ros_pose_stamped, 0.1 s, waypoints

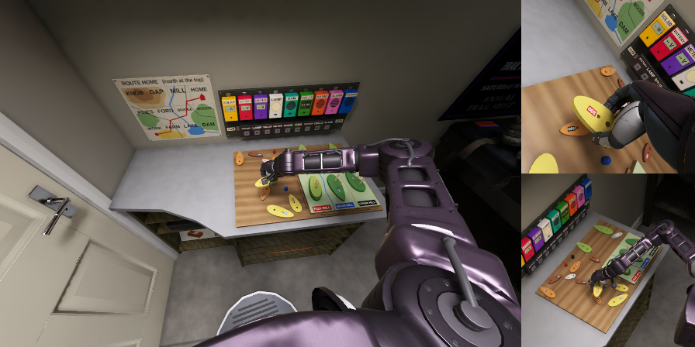R 530 -176 130, 0 0 -100, 98 18 0, 38, tips 12 13 104, 18 64 105, 4 64 105, -10 61 102, -23 59 92. Base. Head -17 50. Camera 125 -25 683, 61 -19 -77, -29 -96 0
pose: {position: {x: 0.5297, y: -0.1765, z: 0.1301}, orientation: {x: -0.640, y: -0.768, z: -0.001, w: 0.002}}
gripper: {position: 0.0383}
thumb: {thumb_x: 0.0123, thumb_y: 0.0128, thumb_z: 0.1044}
index: {index_x: 0.0178, index_y: 0.0638, index_z: 0.1053}
middle: {middle_x: 0.0036, middle_y: 0.0637, middle_z: 0.1055}
ring: {ring_x: -0.0103, ring_y: 0.0610, ring_z: 0.1021}
little: {little_x: -0.0233, little_y: 0.0595, little_z: 0.0916}
base: {forward: 0.0000, left: 0.0000, turn_left: 0.000}
head: {pan: -0.297, tilt: 0.871}

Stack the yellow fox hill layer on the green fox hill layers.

pose: {position: {x: 0.5314, y: -0.2048, z: 0.1296}, orientation: {x: -0.733, y: -0.680, z: 0.002, w: 0.000}}
gripper: {position: 0.0233}
thumb: {thumb_x: 0.0122, thumb_y: 0.0319, thumb_z: 0.1005}
index: {index_x: 0.0174, index_y: 0.0537, index_z: 0.1034}
middle: {middle_x: 0.0032, middle_y: 0.0574, middle_z: 0.1040}
ring: {ring_x: -0.0101, ring_y: 0.0580, ring_z: 0.1015}
little: {little_x: -0.0233, little_y: 0.0593, little_z: 0.0916}
base: {forward: -0.0001, left: 0.0000, turn_left: 0.000}
head: {pan: -0.292, tilt: 0.871}
